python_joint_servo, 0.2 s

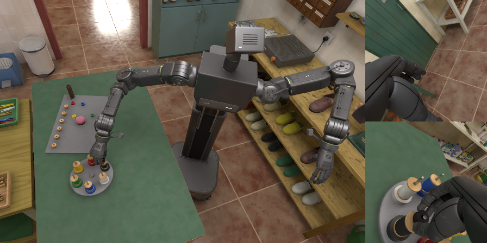R joints -19 63 17 103 55 -56 17, 445 -493 102, 0 0 -100, 99 -16 0, 15, tips 13 25 104, 20 52 105, 5 52 105, -8 35 50, -18 34 45. L joints 32 122 -31 126 101 -43 23, 393 410 333, 0 0 -100, -100 0 0, 81, tips 13 10 103, 18 -89 104, 3 -90 105, -11 -90 102, -24 -88 86. Torso joints 815. Base. Camera 920 -145 1156, -61 -1 -79, -18 98 12
right.servo_j([-0.334, 1.101, 0.296, 1.806, 0.953, -0.976, 0.293])
right.gripper.move(0.015)
right.move_thumb(0.013, 0.025, 0.104)
right.move_index(0.020, 0.052, 0.105)
right.move_middle(0.005, 0.052, 0.105)
right.move_ring(-0.008, 0.035, 0.050)
right.move_little(-0.018, 0.034, 0.045)
left.servo_j([0.554, 2.135, -0.541, 2.197, 1.765, -0.758, 0.407])
left.gripper.move(0.081)
left.move_thumb(0.013, 0.010, 0.103)
left.move_index(0.018, -0.089, 0.104)
left.move_middle(0.003, -0.090, 0.105)
left.move_ring(-0.011, -0.090, 0.102)
left.move_little(-0.024, -0.088, 0.086)
torso.move(0.815)
base.move(0.000, 0.000, 0.000)

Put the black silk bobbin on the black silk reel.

right.servo_j([-0.322, 1.088, 0.267, 1.788, 0.938, -0.954, 0.288])
right.gripper.move(0.001)
right.move_thumb(0.014, 0.031, 0.103)
right.move_index(0.019, 0.048, 0.104)
right.move_middle(0.005, 0.050, 0.104)
right.move_ring(-0.008, 0.034, 0.051)
right.move_little(-0.017, 0.033, 0.046)
